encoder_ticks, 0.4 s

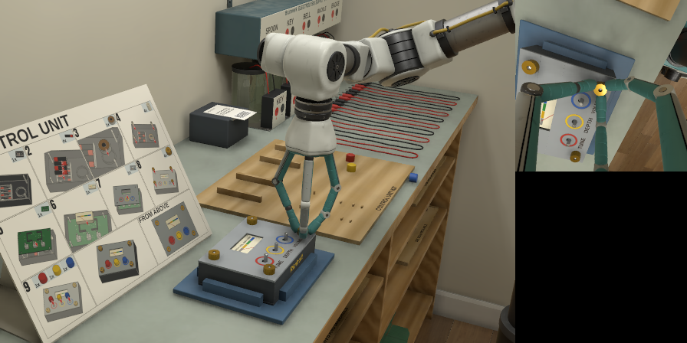R joints 59 7 -73 91 -122 101 87, 406 132 68, 0 0 -100, -98 20 0, 12, tips 0 -13 198, 10 6 198, -11 6 198. Torso joints 459. Base. Camera 45 1179 616, 37 -85 -37, -91 -41 5
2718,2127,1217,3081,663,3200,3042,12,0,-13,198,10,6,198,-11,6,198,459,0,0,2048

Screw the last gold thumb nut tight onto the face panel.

2681,2118,1261,3085,619,3234,3760,0,0,-2,195,-3,-2,193,0,-4,193,459,0,0,2048
